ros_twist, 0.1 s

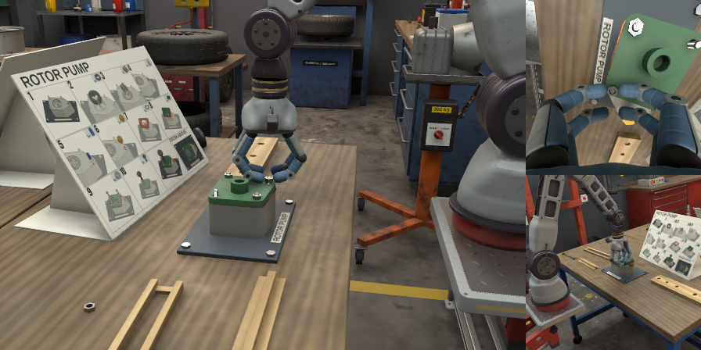R 699 -15 76, 1 0 -100, 97 25 1, 15, tips 19 -16 130, 18 15 131, -18 14 130, -18 -14 131. Base. Camera 554 849 405, 16 -92 -34, -98 -18 1

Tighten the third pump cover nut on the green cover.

twist: {linear: {x: 0.024, y: 0.022, z: -0.001}, angular: {x: -0.04, y: -0.02, z: 1.91}}
gripper: {position: 0.012}
thumb: {thumb_x: 0.000, thumb_y: 0.019, thumb_z: 0.010}
index: {index_x: 0.000, index_y: -0.024, index_z: -0.001}
middle: {middle_x: 0.000, middle_y: -0.012, middle_z: 0.006}
ring: {ring_x: 0.000, ring_y: 0.025, ring_z: -0.004}
cmd_vel: {linear: {x: 0.000, y: 0.000}, angular: {z: 0.00}}
